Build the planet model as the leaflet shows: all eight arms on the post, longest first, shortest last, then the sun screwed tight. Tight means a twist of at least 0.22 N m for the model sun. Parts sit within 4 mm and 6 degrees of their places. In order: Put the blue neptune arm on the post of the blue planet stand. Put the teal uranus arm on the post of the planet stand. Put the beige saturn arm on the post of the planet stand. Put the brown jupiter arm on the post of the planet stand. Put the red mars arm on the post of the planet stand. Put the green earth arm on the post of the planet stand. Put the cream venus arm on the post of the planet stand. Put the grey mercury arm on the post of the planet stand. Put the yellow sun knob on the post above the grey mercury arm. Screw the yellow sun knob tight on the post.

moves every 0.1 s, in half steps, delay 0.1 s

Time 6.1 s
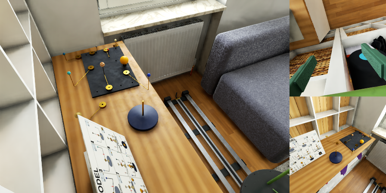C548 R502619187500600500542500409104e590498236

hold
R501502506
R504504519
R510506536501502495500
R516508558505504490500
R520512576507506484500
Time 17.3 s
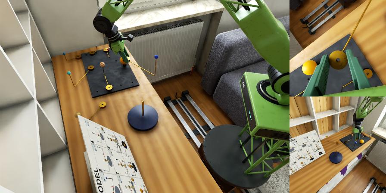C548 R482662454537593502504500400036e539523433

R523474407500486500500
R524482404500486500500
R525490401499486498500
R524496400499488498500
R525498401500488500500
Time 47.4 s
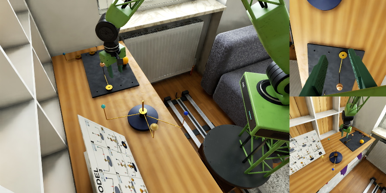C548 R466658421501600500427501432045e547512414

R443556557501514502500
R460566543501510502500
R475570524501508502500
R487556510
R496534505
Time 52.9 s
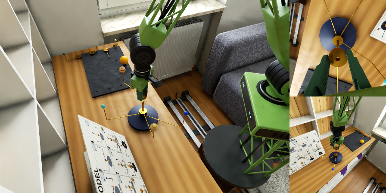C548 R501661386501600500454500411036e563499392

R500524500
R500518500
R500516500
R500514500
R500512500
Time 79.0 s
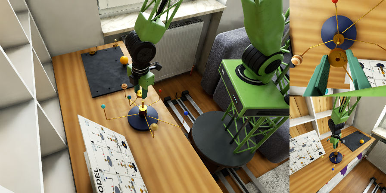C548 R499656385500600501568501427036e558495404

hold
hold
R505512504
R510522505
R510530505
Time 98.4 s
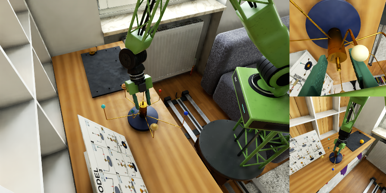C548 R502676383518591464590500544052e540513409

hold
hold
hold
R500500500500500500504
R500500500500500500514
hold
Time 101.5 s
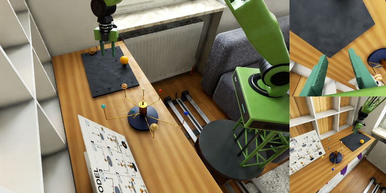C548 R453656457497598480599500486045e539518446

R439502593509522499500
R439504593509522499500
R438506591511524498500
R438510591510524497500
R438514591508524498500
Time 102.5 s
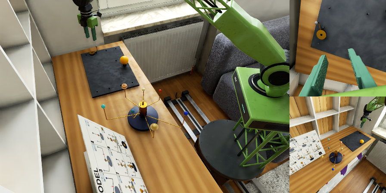C548 R420662507498600496583499445045e519552470

R468568545503510498500
R482556525502506499500
R493538509
R500516500
hold
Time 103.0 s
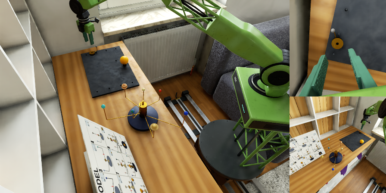C548 R413677518500600499578499437045e512570476

hold
hold
R498512501
R498530501
R498556501
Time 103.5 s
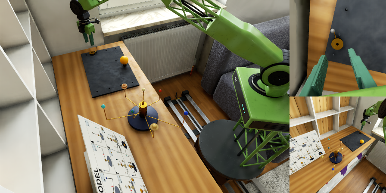C548 R413678518500600499578500437045e511571476

R499572498
R499572498
R500560500
R500540500
R500528500
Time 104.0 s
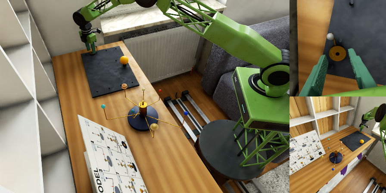C548 R413695518500600499578500437045e508580478

R500514500
hold
hold
R500500500502502499460
R500498500502502499460
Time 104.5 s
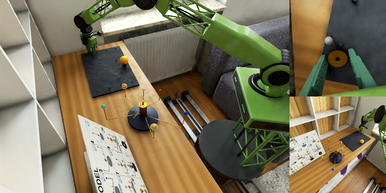C548 R413699518500600499578500437045e507582478

R500498500500500500460
R500500500498500501462
hold
hold
R500492500
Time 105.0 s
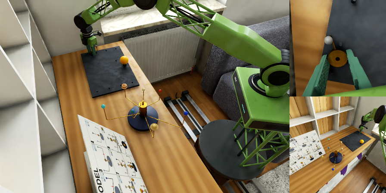C548 R413699518500600499577500437037e507582478

R500480500
R500456500
R502430499
R507410491502504499500
R513398478502512499500
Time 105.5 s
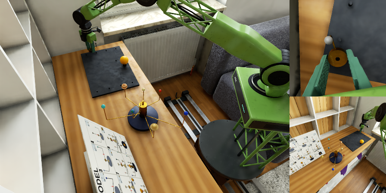C548 R413692518500600499577500437037e509576477

R524402462500516500500
R536412448500520500500
R544426434499522498500
R550440424499522498500
R554454419499522498500
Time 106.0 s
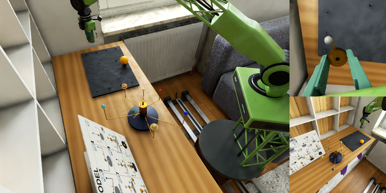C548 R420666507499600500566501425037e518553468

R557464412499522498500
R560476410500522500500
R561484407500520500500
R561488407499520498500
R559494408499522498500
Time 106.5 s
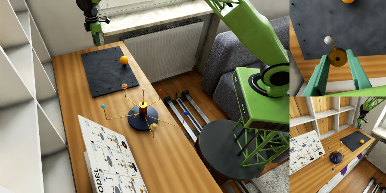C548 R436657483499600501550501413037e529530454

R562498409499522498500
R561500407499522498500
R559500408499522498500
R561498407499522498500
R561498407498522501500
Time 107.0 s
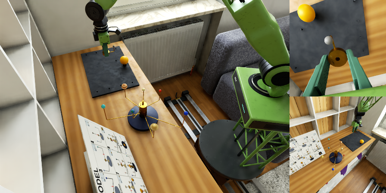C548 R452656457500600501530501405037e538517439

R559500408498522501500
R560498410499520498500
R561498407499520498500
R561498407499522498500
R559500408500522500500
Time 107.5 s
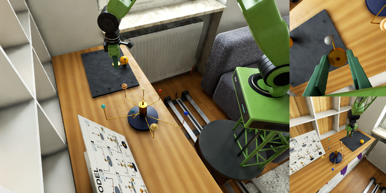C548 R467656435500600500512500401037e547507425

R562500409500522500500
R561498407499522498500
R559498408499520498500
R559500408499520498500
R559498411500518500500
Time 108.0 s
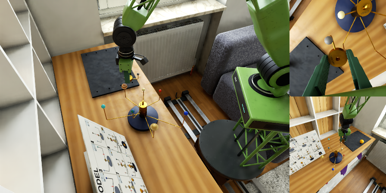C548 R486656407500600501490501401037e555500410

R554500419500514500500
R543500435
R530498456497502499500
R516498476
hold
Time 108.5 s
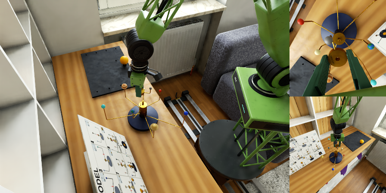C548 R498656388500600500479500402037e562497398

hold
hold
R500500500
R502502499
R506510499
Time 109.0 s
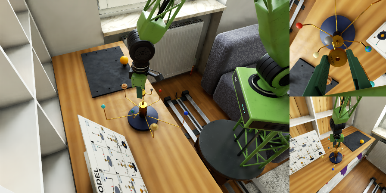C548 R499656386500600500479500402037e562496398

R508520498
R510530497
R508534498
R503528498
R502524499
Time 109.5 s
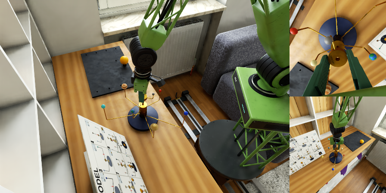C548 R501663386500600500479500402037e559499396

R502518499
R500514500
R500512500
R500514500
hold
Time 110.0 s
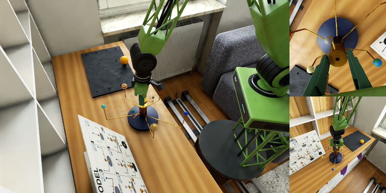C548 R501668385500600500479500402037e555502395

hold
hold
R500512500
R500524500
R498526501
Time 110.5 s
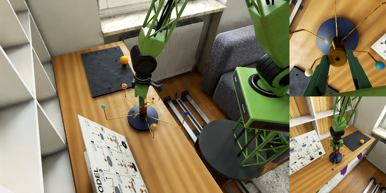C548 R501670385500600500479500402037e553503395

R500520500
R500510500
R500504500
hold
hold
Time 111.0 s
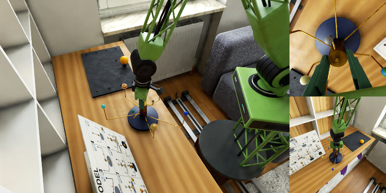C548 R501674386500600500479500402037e550506395

R500500500500500500515
R500500500500500500509
hold
hold
hold
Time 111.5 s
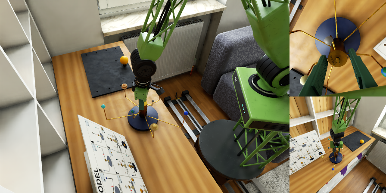C548 R501674386500600500479500402046e550506395

hold
R500488500500500500518
R498470501
R499444505
R494428517
R487436552500492500500
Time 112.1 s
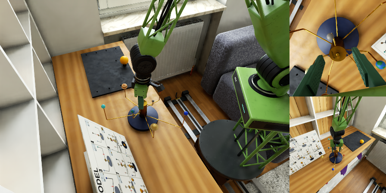C548 R501668386500600500479500402064e555502396

R474458585502484499500
R467480604502478499500
R468488606500474500500
R468494606500472500500
R469498607500472500500
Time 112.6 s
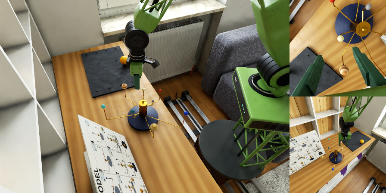C548 R494657408500600500495500400064e559498410

R469500607501472502500
R469500607501472502500
R469502605502472499500
R468504606502472499500
R466504607501472502500
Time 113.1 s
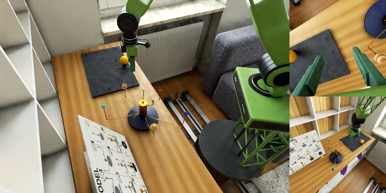C548 R486657437500600500522499402064e555501428

R469504607501474502500
R468510606501474502500
R468514606502472499500
R469520605502472499500
R469528600501474502500
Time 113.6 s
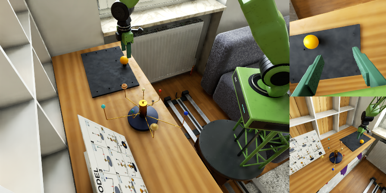C548 R477659466500600500547500412064e550508445

R475540587501478502500
R478550569501482502500
R487546540500490500500
R494534517
R498518504
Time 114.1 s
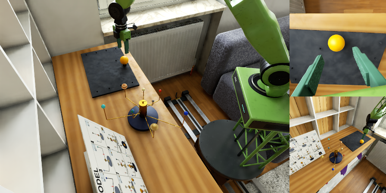C548 R471668487500600499562500422064e542519459

R501506502
hold
hold
R499512498
R501526497
